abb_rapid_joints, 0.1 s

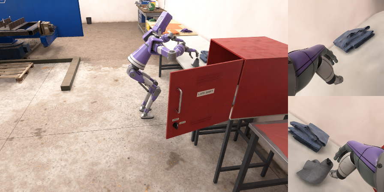R joints 115 78 -77 136 35 -64 71, 535 -243 932, 41 2 -91, 91 0 41, 35, tips 15 22 124, 21 72 125, 4 72 125, -13 73 122. L joints 76 58 -28 137 40 -82 48, 519 192 928, 34 -6 -94, -93 14 -34, 47, tips 15 -16 124, 21 -78 125, 4 -78 125, -12 -78 122. Torso joints 290. Base. Camera -411 -2491 1742, 13 86 -50, 99 -15 0
T_ROB_R: MoveAbsJ [114.6,77.5,-76.6,136.0,35.3,-63.7,70.6], vmax, fine, tool0;
T_ROB_R: g_MoveTo 35.0;
T_ROB_R: Set_thumb [15.1,21.9,124.1];
T_ROB_R: Set_index [20.7,71.9,124.8];
T_ROB_R: Set_middle [4.2,72.0,125.1];
T_ROB_R: Set_ring [-12.8,72.6,122.0];
T_ROB_L: MoveAbsJ [75.8,57.7,-28.4,137.5,40.2,-81.5,47.9], vmax, fine, tool0;
T_ROB_L: g_MoveTo 46.7;
T_ROB_L: Set_thumb [15.2,-16.0,124.4];
T_ROB_L: Set_index [21.0,-77.6,125.3];
T_ROB_L: Set_middle [3.6,-77.8,125.4];
T_ROB_L: Set_ring [-12.5,-78.2,122.0];
Set_torso [290.1];
Set_base [0.0,0.0,0.0];

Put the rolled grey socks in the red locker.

T_ROB_R: MoveAbsJ [114.4,80.3,-76.0,133.7,40.4,-57.6,68.7], vmax, fine, tool0;
T_ROB_R: g_MoveTo 45.4;
T_ROB_R: Set_thumb [15.1,15.9,124.1];
T_ROB_R: Set_index [20.7,77.9,124.8];
T_ROB_R: Set_middle [4.2,78.0,125.1];
T_ROB_R: Set_ring [-12.8,78.6,122.1];
T_ROB_L: g_MoveTo 46.4;
T_ROB_L: Set_thumb [15.1,-15.8,124.4];
T_ROB_L: Set_index [21.0,-76.8,125.3];
T_ROB_L: Set_middle [3.7,-77.0,125.3];
T_ROB_L: Set_ring [-12.5,-77.5,122.0];
Set_base [-0.1,-0.2,0.0];
